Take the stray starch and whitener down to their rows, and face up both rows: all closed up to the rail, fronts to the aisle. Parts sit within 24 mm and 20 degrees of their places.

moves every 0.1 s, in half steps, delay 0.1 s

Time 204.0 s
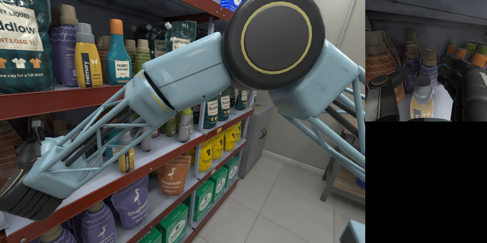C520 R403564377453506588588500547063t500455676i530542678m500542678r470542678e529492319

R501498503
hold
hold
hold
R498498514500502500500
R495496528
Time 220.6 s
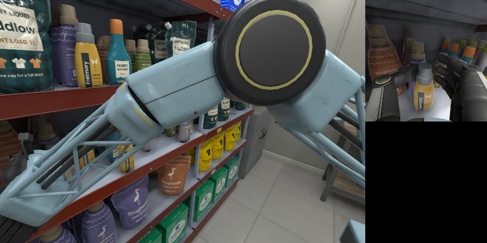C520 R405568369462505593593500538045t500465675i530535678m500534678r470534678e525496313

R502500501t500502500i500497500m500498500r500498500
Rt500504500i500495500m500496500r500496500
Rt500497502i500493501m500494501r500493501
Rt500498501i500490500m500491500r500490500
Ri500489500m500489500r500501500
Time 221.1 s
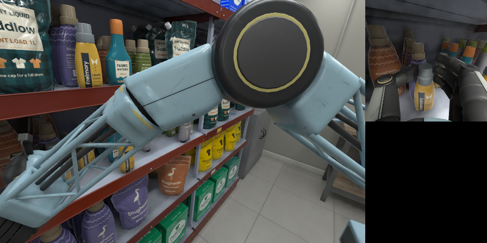C520 R405568369462505592593500538037t500467676i530527678m500527678r470529679e525496313

Rt500506498i500500499m500500499r500499499
Rt500513497i500501499m500500499r500497499
Rt500518495i500499498m500497498r500492498
Rt500514496m500494498
R500496500t500513496i500496499m500491497r500489497
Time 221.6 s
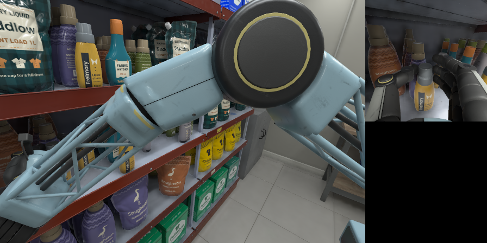C520 R405568369462505592593500538032t500471675i530522677m500526678r470529679e525496313

R500492500t500512497m500490497r500488497
R500488500
R502486501
hold
hold
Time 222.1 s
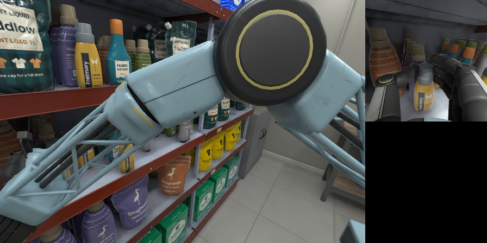C520 R405566369462505592593500538032t500471675i530519676m500526678r470529679e526495313

R500498500
hold
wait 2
R515496498500498500500
R534494498500494500500
R554490508500486500500
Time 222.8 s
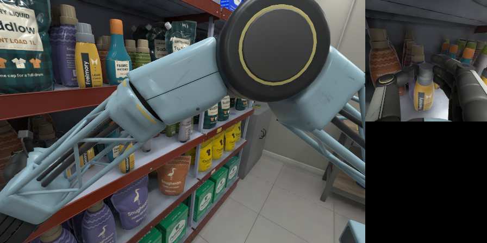C520 R408566368461505592592500540032t500471675i530519676m500526678r470529679e528492313

R565490527500480500500
R571494556500474500500
R569498574500470500500
R550504581499472497500
R525504575499478497500
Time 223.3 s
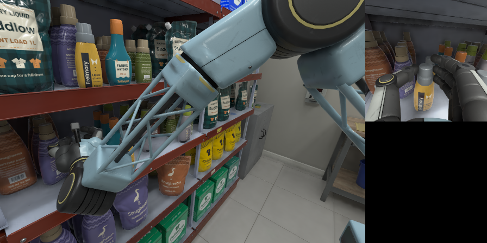C520 R423565381441505581581500559032t500471675i530519676m500526678r470529679e543476322

R500504561500486500500
R488506546500492500500
R487506529
R490504518500498500500
R495508509
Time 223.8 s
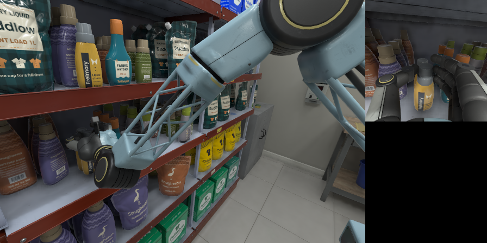C520 R422567392436505576576500564032t500471675i530519676m500526678r470529679e544477328

R498512506t500509497m500493498r500491497
R498510499t500503499m500498499r500497499
R497502497t500499500m500501500r500501500
Ri500501500
R498502499t500499500i500502500m500501500r500501500
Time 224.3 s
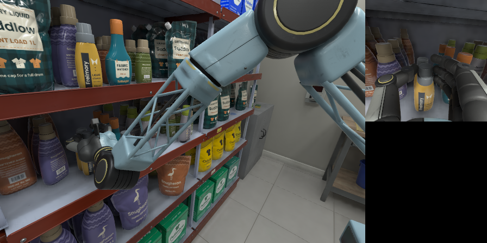C520 R421568392436505576576500565035t500469675i530519676m500527678r470530679e543478329

Rm500501500
Rt500497500i500504500m500503500r500503500
Rt500493500i500510501m500507500r500506500
Rt500490500i500514502m500508500r500506500
R506498494t500494501i500512502
R514498481500502500500t500498500
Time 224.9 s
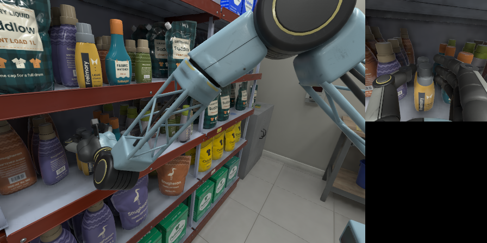C520 R421568392436505576576500565049t500462676i530531677m500534678r470536679e543478329

R528498465i500504500r500500499
R543498449500502500500i500502500
R562498444500502500500
R577496449
R588498467500498500500
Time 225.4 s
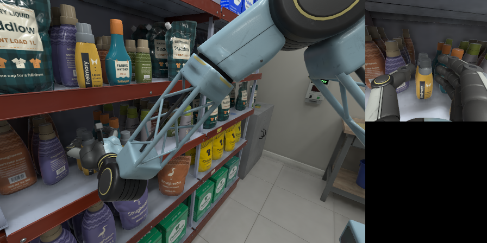C520 R433568380436505577577500564052t500461676i530536678m500536678r470536678e548472324

R598500489500496500500
R598498514500492500500
R590498532500490500500
R571500541500490500500
R546502540500492500500
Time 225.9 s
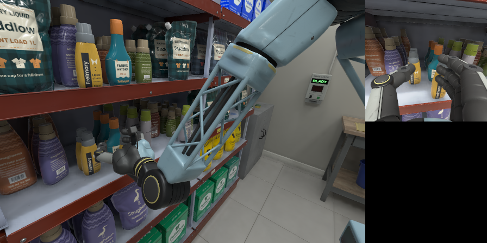C520 R456568383431505572572500569052t500461676i530536678m500536678r470536678e560463326

R523500528500494500500
hold
R503500503
hold
hold
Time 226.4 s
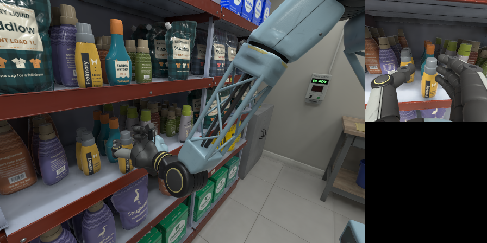C520 R459568387429505570570500571052t500461676i530536678m500536678r470536678e562462328

R497500516500496500500
R494498532500492500500
R490500547500488500500
R485500550500486500500t500501500i500499500m500498500r500499500
R479500542500486500500t500501500i500500501m500499500r500500501
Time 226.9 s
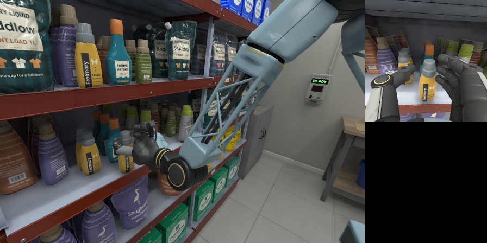C520 R457568393425505566566500575052t500461676i530536678m500536678r470536678e563463333

R480500529500488500500t500504500i500498500m500498500r500498500
R489498515t500501500i500499500r500499500
R496498505
Rt500506499i500496499m500496499r500496499
Rt500501500i500498500m500498500r500499500
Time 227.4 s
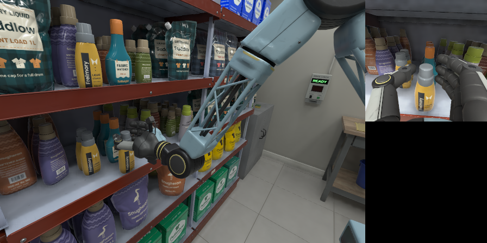C520 R453568398421505561561500579048t500463676i530535678m500534678r470535678e564464336

Rt500504500i500496500m500496500r500496500
Rt500506500i500494500m500493500r500494500
Rt500509500i500491500m500490500r500490500
Rt500511500i500489500m500489500r500501500
Rt500500501i500501500m500501500r500499500
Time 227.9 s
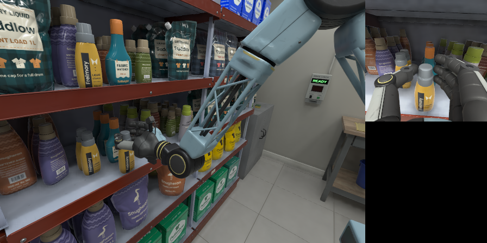C520 R454568398421505561561500579033t500470676i530526678m500526678r470530678e564464336

R500500500t500504498i500501499m500498498r500496498
Rt500509496i500500499m500494497r500491498
Rt500513495i500496499m500492498r500491498
R500496500i500496499m500493498
R500494500t500513496i500496499m500491498r500490498
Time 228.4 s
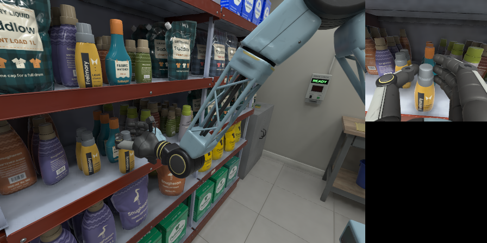C520 R454568398421505561561500579032t500472675i530523677m500527678r470530678e564464336

R500490500
R500488500
R502490501
hold
R500498500
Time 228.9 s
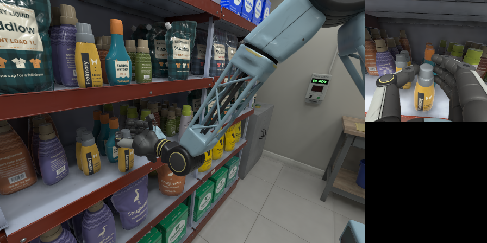C520 R454566398421505561561500579032t500472675i530520676m500527678r470530678e565463335

hold
hold
hold
hold
R485496493500502500500
R468492482500504500500
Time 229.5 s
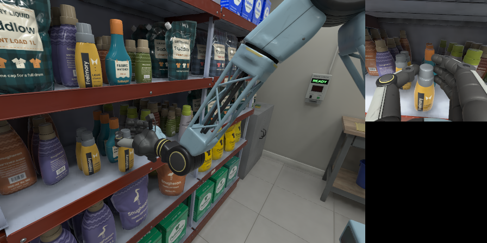C520 R453566398421505561561500579032t500472675i530520676m500527678r470530678e565463335

R449490457500508500500
R438492437500510500500
R434498435500510500500e455518457
R435504453500510500500
R444506478500508500500
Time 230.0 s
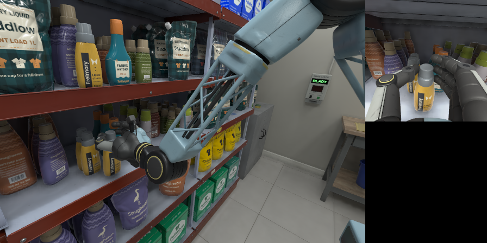C520 R440565387426505567567500575031t500472675i530520676m500527678r470530678e555467327

R453502496
R467504506500502500500
R477504506
R489510503
R496512501t500508498m500492498r500492498
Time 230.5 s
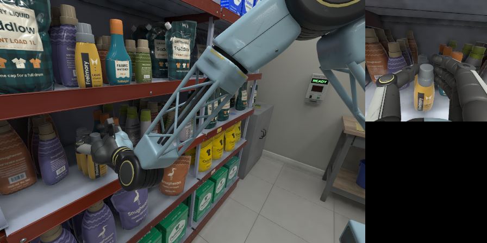C520 R430566386428505569569500572031t500472675i530520676m500527678r470530678e550471327

R498510499t500503499m500497499r500497499
R497504497t500499500m500501500r500501500
Ri500501500
Ri500502500m500501500r500501500
Rt500499500m500501500r500501500
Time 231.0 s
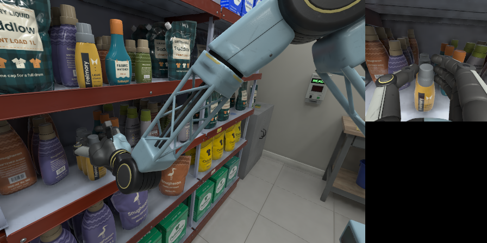C520 R429568385428505569569500572035t500470675i530521676m500529678r470532678e549472327

Rt500497500i500504500m500503500r500503500
Rt500492500i500510501m500507500r500506500
Rt500491501i500512502m500507500
Rt500494501i500510502r500503500
Ri500506501r500500499
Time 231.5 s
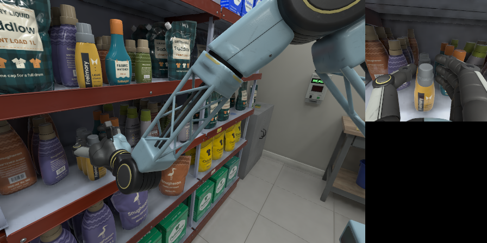C520 R429568386428505569569500572050t500463676i530533678m500536678r470538678e549472327

R508498494i500504500r500499500
R521496486500498500500t500499500i500502500r500499500
R536494480500496500500
R546494481500494500500
R550496493500492500500
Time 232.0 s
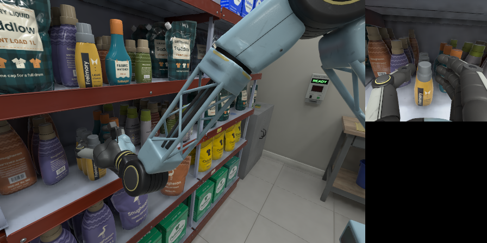C520 R435567382426505567567500574052t500461676i530536678m500537678r470537678e553468326

R553496512500490500500
R551496539500492500500
R542498566500492500500
R527500580500494500500
R512500590500496500500
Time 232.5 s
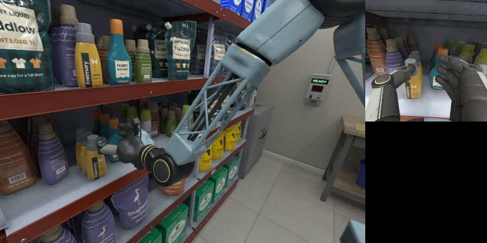C520 R446566393422505562562500579052t500461676i530536678m500537678r470537678e561465332

R501498578500496500500
R494500559
R494498534
hold
hold
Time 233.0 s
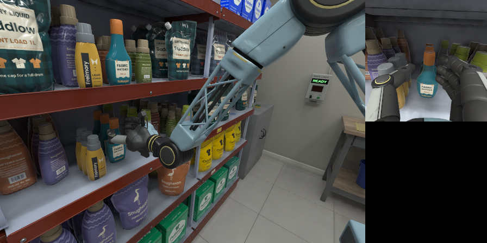C520 R445566406420505560560500580052t500461676i530536678m500537678r470537678e561467339

hold
R500500500
R499500504
R491500514500498500500
R483500526500496500500
R474502538500494500500
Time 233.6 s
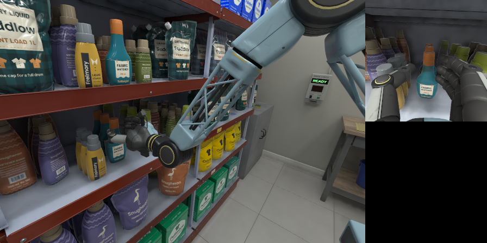C520 R444566407420505560560500580052t500461676i530536678m500537678r470537678e561468340

R467504538500492500500t500502500i500498500m500497500r500498500
R468502534i500499500m500498500r500499500
R476500524500496500500t500507498i500497499m500496499r500497499
R488500511500496500500t500503500i500498500m500498500r500497500
Rt500505499i500497499m500497499
